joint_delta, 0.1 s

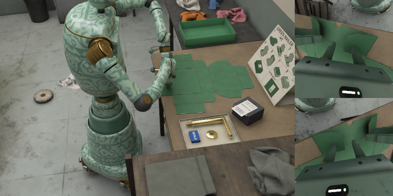R joints 45 29 -62 109 87 -94 93, 395 -33 46, -1 42 -91, 0 91 42, 50. L joints 88 39 -114 113 88 -48 90, 395 81 47, 2 -42 -91, -1 91 -42, 50. Torso joints 336. Base. Camera 311 -1563 1282, -2 75 -66, 100 -3 -6

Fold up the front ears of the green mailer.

R520556523550562477511500 L541567501544556478456500 B500500500
